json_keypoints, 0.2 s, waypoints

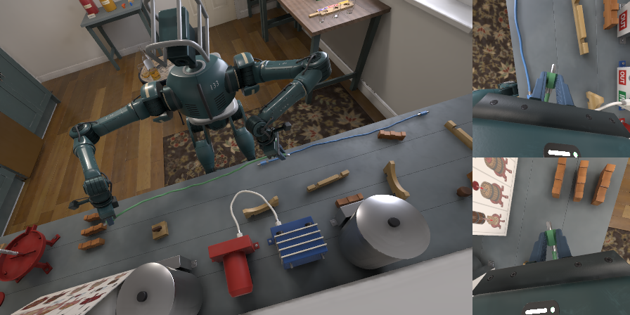R 472 -504 138, 18 -39 -90, -91 -41 0, 19. L 415 245 137, 11 40 -91, 96 -29 -1, 19. Base. Camera 885 77 880, -58 -2 -82, 23 96 -19
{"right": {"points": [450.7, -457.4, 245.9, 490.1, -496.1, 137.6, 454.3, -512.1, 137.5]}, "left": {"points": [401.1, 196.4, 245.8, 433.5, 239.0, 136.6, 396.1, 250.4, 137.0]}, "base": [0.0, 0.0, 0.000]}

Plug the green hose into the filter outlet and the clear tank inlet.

{"right": {"points": [450.8, -435.4, 276.1, 486.9, -473.0, 167.5, 470.0, -484.1, 167.6]}, "left": {"points": [404.8, 200.9, 275.7, 435.9, 241.6, 166.7, 417.9, 250.8, 166.9]}, "base": [-0.1, 0.0, 0.000]}
